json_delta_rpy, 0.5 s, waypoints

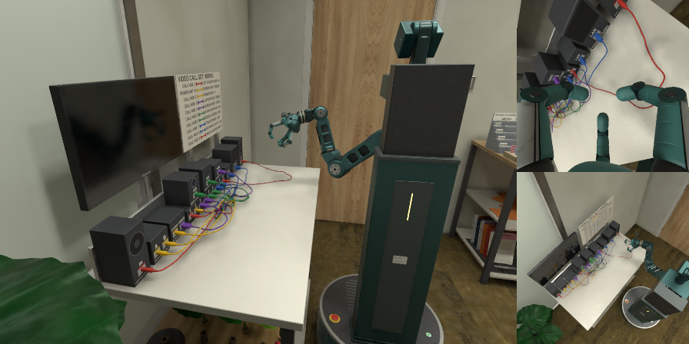R 202 518 181, -16 61 -78, 16 -76 -63, 45, tips 0 -31 137, 26 15 137, -26 15 137. Base. Camera -1127 286 535, 91 22 -35, 23 -97 -1

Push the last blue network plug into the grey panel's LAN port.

{"done": true}
